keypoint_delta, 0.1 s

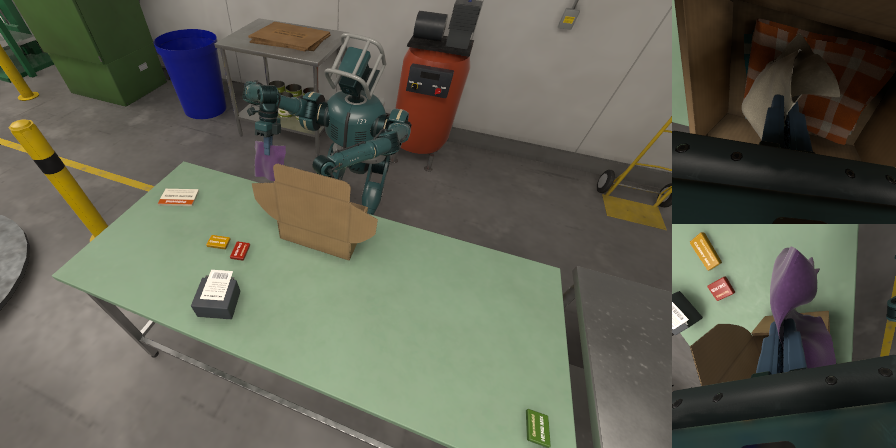R -244 758 1067, -9 96 -26, 34 28 90, 3. L -6 908 889, 10 99 -9, -93 12 36, 3. Base. Camera 1857, 2 74 68, 100 -2 0

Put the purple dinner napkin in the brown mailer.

R500500500502502504499499496 L486509505497501502505500499 B500500500
